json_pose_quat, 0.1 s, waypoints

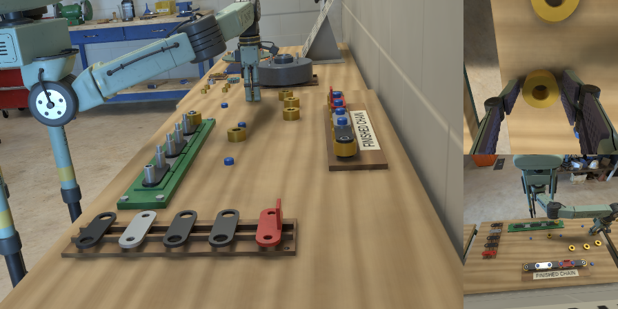R 580 482 22, 0 0 -100, 11 -99 0, 56. Base. Camera 933 -1031 380, -26 90 -33, 96 25 -9
{"arm": {"position": [0.580, 0.482, 0.022], "rotation": [0.002, -0.998, -0.056, 0.000], "gripper": 0.056}, "base": [0.000, 0.000, 0.000]}

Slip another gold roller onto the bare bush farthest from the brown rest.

{"arm": {"rotation": [0.001, -0.998, -0.057, -0.003], "gripper": 0.032}}
